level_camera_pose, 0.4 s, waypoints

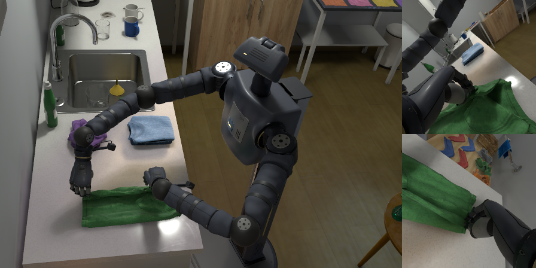R -276 1387 1179, 1 99 12, 2 12 -99, 0, tips 18 48 121, 21 61 126, 4 49 122, -12 51 122, -27 53 109. L -14 1352 1204, -6 95 29, 21 30 -93, 0, tips 14 -52 119, 22 -53 125, 4 -56 125, -12 -50 121, -28 -51 109. Base. Camera 1434, 7 66 74, 99 -11 0
R431847545501599512502512401000t500500500i500500500m500500500r500500500l500500500 L496838551494595529521530407000t500500500i500500500m500500500r500500500l500500500 B500500500

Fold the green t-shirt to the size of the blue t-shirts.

R432850542501599516499516401000t503532479i499472487m500495498 L498845543491592539520540411000t507474483i498521489m501513493
